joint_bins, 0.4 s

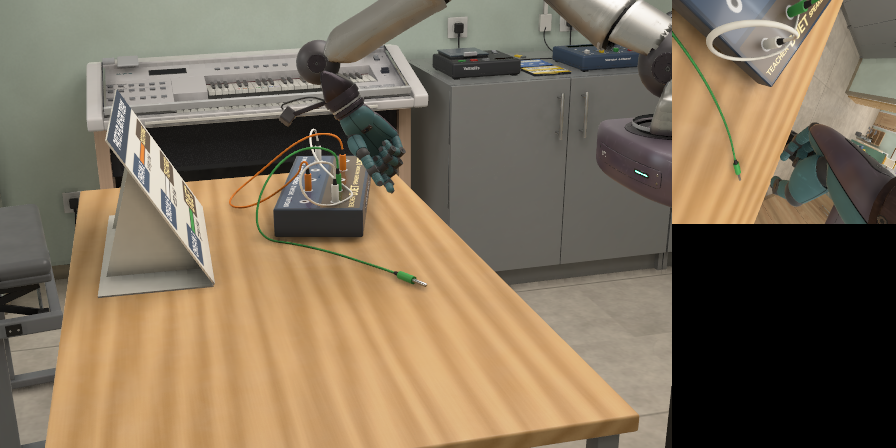R joints 45 61 31 67 -24 92 98, 483 -193 143, -17 75 -64, -60 -60 -53, 14, tips 15 26 124, 15 68 125, 7 43 74, -10 40 66, -21 39 59. Torso joints 761. Base. Camera 872 1288 615, -19 -92 -34, -98 21 -3

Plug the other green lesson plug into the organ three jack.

86 155 111 111 140 160 197 38 128 128 128 128 128 128 128 128 128 128 128 128 128 128 128 128 128 128 128
